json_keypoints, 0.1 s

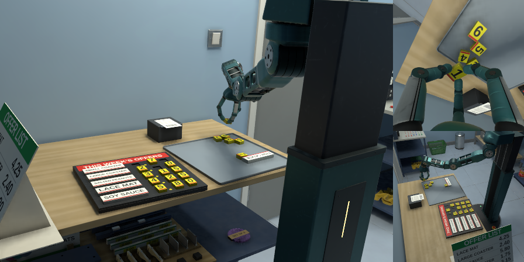R 647 -262 875, 11 12 -99, -22 97 10, 27, tips 0 -24 152, 17 10 150, -19 11 151. Base. Camera -674 781 1377, 79 -52 -32, -54 -84 5
{"arm": {"points": [632.9, -277.1, 993.3, 651.8, -285.2, 872.7, 641.5, -239.5, 877.3], "thumb": [0.0, -23.8, 151.6], "index": [17.0, 9.8, 150.5], "middle": [-19.1, 11.0, 151.0]}, "base": [0.0, 0.0, 0.000]}

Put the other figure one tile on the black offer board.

{"arm": {"points": [642.9, -241.9, 996.2, 674.0, -228.1, 880.0, 673.3, -197.0, 888.0], "thumb": [-1.0, -13.8, 147.6], "index": [11.8, 7.0, 147.9], "middle": [-10.2, 2.6, 146.0]}, "base": [-0.1, 0.0, 0.000]}
